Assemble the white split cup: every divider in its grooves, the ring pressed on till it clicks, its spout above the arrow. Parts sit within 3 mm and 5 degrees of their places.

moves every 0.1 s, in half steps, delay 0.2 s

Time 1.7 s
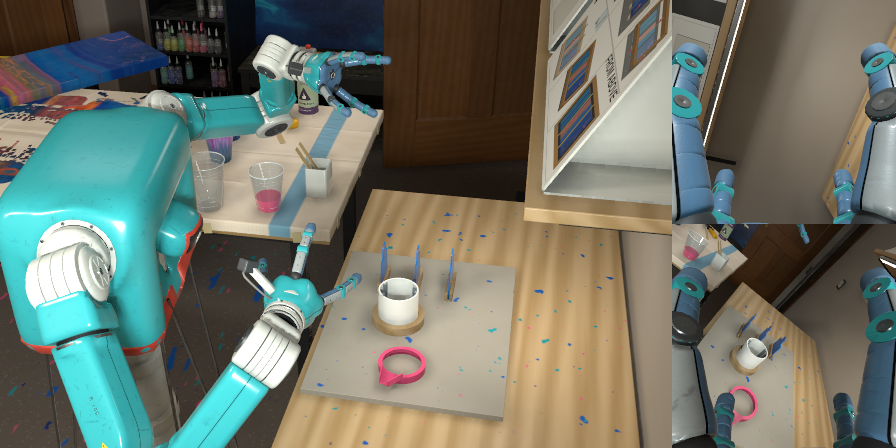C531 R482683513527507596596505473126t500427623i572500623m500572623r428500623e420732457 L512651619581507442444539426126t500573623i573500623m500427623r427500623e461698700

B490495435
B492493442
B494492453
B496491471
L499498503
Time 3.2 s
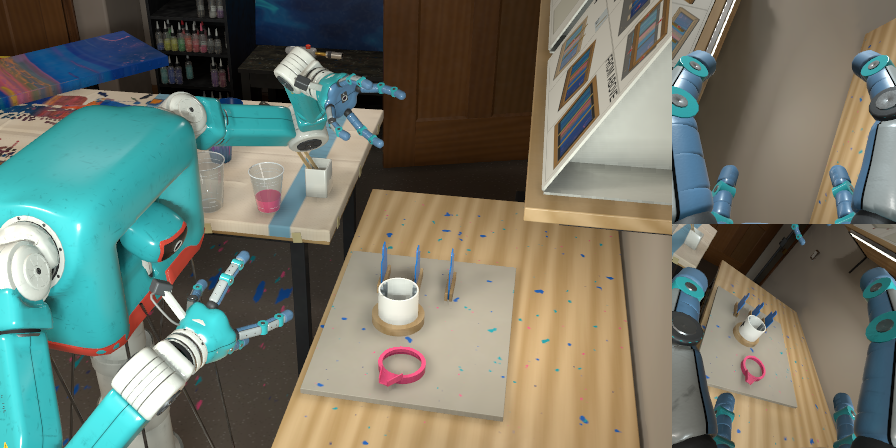C531 R463683498546507589588505454126t500427623i572500623m500572623r428500623e390732456 L514658599562516423421516440109t500561623i561500623m500439623r439500623e478702688

L506558524483504565500t500495500i489500500m500511500r511500500
L507564525485500570500t500495500i489500500m500511500r511500500
L510568526487498574500t500494500i489500500m500511500r511500500e482528504
L508570529488494577500t500493500i489500500m500511500r511500500e484524503
L508574529492492580500t500492500i488500500m500512500r512500500
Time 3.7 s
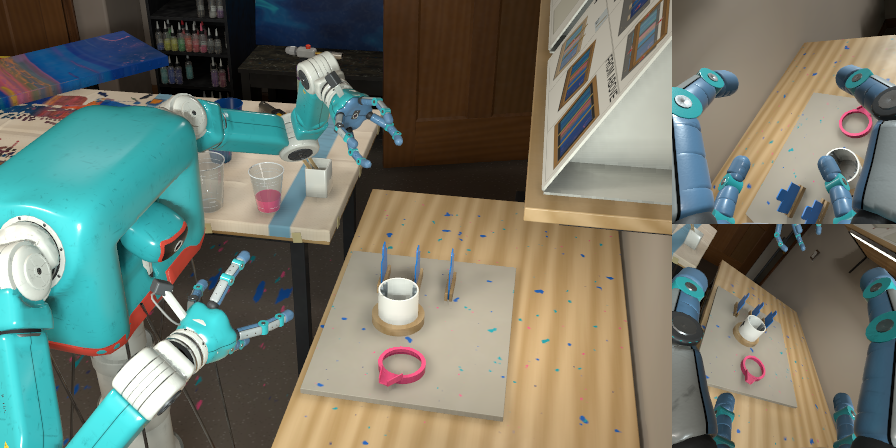C531 R463683498546507589588505454126t500427623i572500623m500572623r428500623e390732456 L516674604545536418427463443087t500553624i547500623m500453623r453500623e472710690

L508574529497488582500t500491500i488500500m500512500r512500500
L510576528500486583500t500491500i488500500m500512500r512500500
L510574528504482579500t500489500i487500500m500513500r513500500
L510574528507480576500t500488500i492500500m500508500r508500500
L510572526512478571500t500487500i494500500m500506500r506500500e501500497
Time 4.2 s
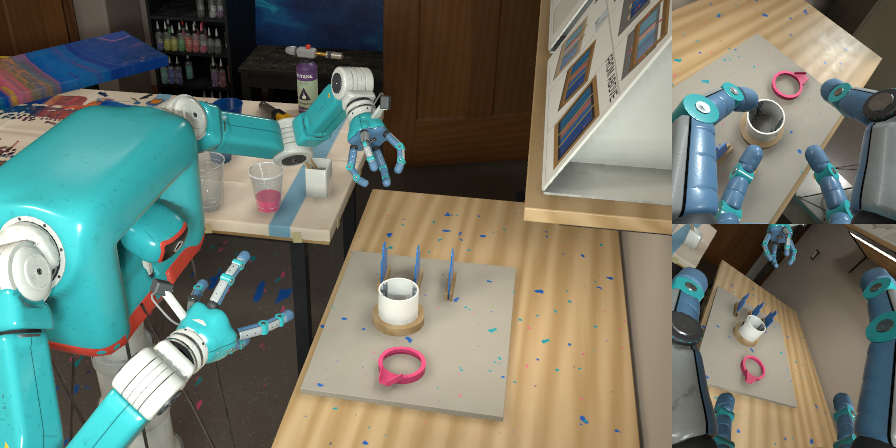C531 R463683498546507589588505454126t500427623i572500623m500572623r428500623e390732456 L519698613515560421487422438053t500538624i528500624m500472624r472500624e469712692

L508570523515478568500t500487499i496500499m500504499r504500499
L507564521516478561500t500492497i487500495m500513495r513500495
L507560521517478554500t500497500i498500500m500502500r502500500
L505554517518480545500t500494498i492500497m500508497r508500497
L504550514515484535500t500487495i484500492m500516492r516500492
